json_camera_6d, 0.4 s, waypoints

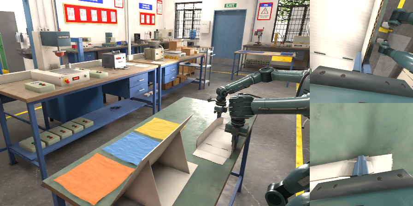R 431 125 1435, -1 94 33, 54 -27 80, 0. L 429 227 1143, -1 94 34, 83 19 -52, 2. Base. Camera 621, 1 -94 -33
{"right": {"position": [0.431, 0.125, 1.435], "rotation": [-0.840, -0.191, 0.508, 0.542, -0.270, 0.795], "gripper": 0.000}, "left": {"position": [0.429, 0.227, 1.143], "rotation": [0.554, -0.274, 0.786, 0.832, 0.194, -0.519], "gripper": 0.002}, "base": [0.000, 0.000, 0.000]}

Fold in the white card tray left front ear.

{"right": {"position": [0.450, 0.135, 1.409], "rotation": [-0.840, -0.188, 0.509, 0.543, -0.270, 0.795], "gripper": 0.000}, "left": {"position": [0.428, 0.227, 1.143], "rotation": [0.545, -0.274, 0.792, 0.838, 0.191, -0.511], "gripper": 0.000}, "base": [0.000, 0.000, 0.000]}
